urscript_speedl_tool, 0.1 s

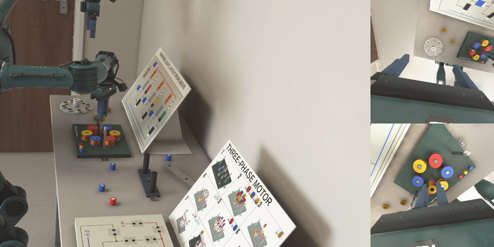R -204 782 1752, 0 100 0, -34 0 -94, 20. L -312 564 2076, 0 100 0, 27 0 -96, 110. Base. Camera 896, 5 41 91, 99 -13 0

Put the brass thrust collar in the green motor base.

speedl(in_tool([0.000, 0.000, 0.070, 0.00, 0.00, 0.00]), a=5) # right
rq_move(255) # right
speedl(in_tool([0.000, 0.000, 0.000, 0.00, 0.00, 0.00]), a=5) # left
rq_move(0) # left
set_base([0.000, 0.000, 0.00])
